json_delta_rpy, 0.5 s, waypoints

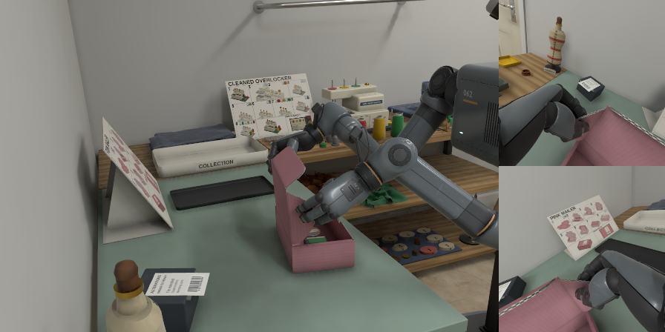R 656 -104 169, 51 61 -61, 71 -70 -11, 0, tips 15 40 122, 24 52 124, 6 54 125, -13 40 63. L 658 153 168, 50 -62 -61, -71 -69 12, 0, tips 17 -40 123, 24 -54 125, 6 -53 124, -13 -40 62. Base. Camera 918 987 581, -16 -93 -33, -98 19 -5

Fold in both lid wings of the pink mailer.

{"right": {"position": {"x": -22.6, "y": 36.2, "z": -9.2}, "rotation": {"roll": 13.0, "pitch": 0.6, "yaw": -26.1}, "thumb": {"thumb_x": 6.0, "thumb_y": 27.1, "thumb_z": -13.4}, "index": {"index_x": -1.0, "index_y": -12.8, "index_z": -5.8}, "middle": {"middle_x": 0.0, "middle_y": -16.2, "middle_z": -8.6}, "ring": {"ring_x": -0.1, "ring_y": 1.0, "ring_z": -5.9}}, "left": {"position": {"x": -21.9, "y": -35.8, "z": -11.0}, "rotation": {"roll": -12.3, "pitch": 1.2, "yaw": 26.3}, "thumb": {"thumb_x": 4.9, "thumb_y": -27.5, "thumb_z": -14.1}, "index": {"index_x": -1.1, "index_y": 15.1, "index_z": -6.5}, "middle": {"middle_x": 0.0, "middle_y": 14.0, "middle_z": -7.0}, "ring": {"ring_x": 0.0, "ring_y": -1.0, "ring_z": -4.9}}, "base": {"forward": -0.1, "left": 0.0, "turn_left": 0.0}}
